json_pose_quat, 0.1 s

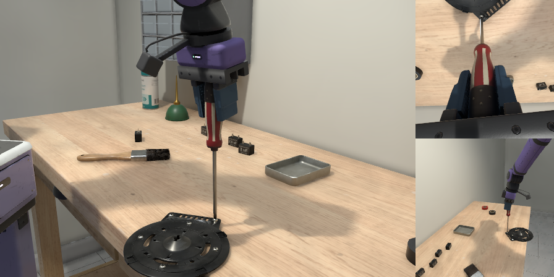R 776 91 201, 12 14 -98, -81 59 -2, 27. Camera 836 -495 331, -12 95 -29, 99 13 1
{"arm": {"position": [0.776, 0.091, 0.201], "rotation": [0.088, -0.450, 0.888, 0.035], "gripper": 0.027}}

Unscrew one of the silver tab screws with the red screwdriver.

{"arm": {"position": [0.777, 0.091, 0.199], "rotation": [0.085, -0.498, 0.862, 0.038], "gripper": 0.018}}
